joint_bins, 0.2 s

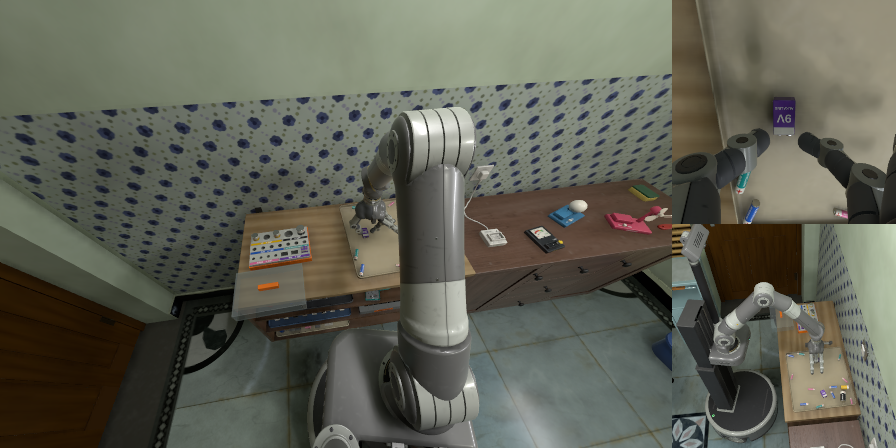R joints -12 36 -5 106 -7 45 73, 589 74 907, 0 0 -100, 18 -98 0, 29, tips 0 -27 176, 30 119 162, 0 25 178, -30 125 157. Torso joints 788. Base. Camera 16 162 1652, 62 4 -78, 7 -100 0

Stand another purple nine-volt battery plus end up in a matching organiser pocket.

130 132 130 129 129 121 125 50 128 128 128 128 128 128 128 128 128 128 128 128 128 128 128 128
